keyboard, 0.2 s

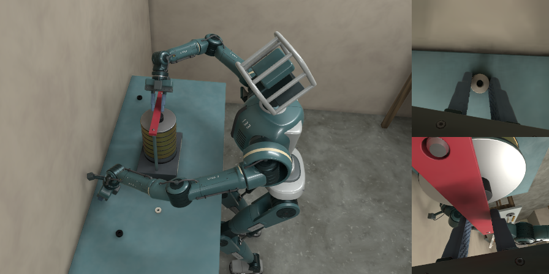R -147 1041 1099, -4 72 -69, 100 0 -6, 29. L -376 1336 859, -42 90 10, 24 0 97, 25. Base. Camera 1353, 4 74 67, 100 -5 0

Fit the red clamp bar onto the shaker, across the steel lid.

R> f5 w1 x29 L> x24
